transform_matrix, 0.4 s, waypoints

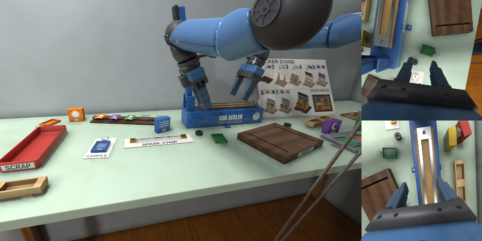R 551 25 129, 0 37 -93, 100 7 3, 73. L 448 219 133, 0 -42 -91, -100 0 0, 45. Base. Camera -108 446 299, 90 -24 -37, -25 -97 3
right matrix: -0.070 0.998 0.000 0.551 0.925 0.065 0.374 0.025 0.373 0.027 -0.928 0.129; gripper: 0.073
left matrix: -0.002 -1.000 0.004 0.448 -0.907 0.000 -0.422 0.219 0.422 -0.004 -0.907 0.133; gripper: 0.045
base: 0.000 0.000 0.000

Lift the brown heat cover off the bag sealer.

right matrix: -0.002 1.000 -0.001 0.572 0.906 0.002 0.423 0.047 0.423 0.000 -0.906 0.121
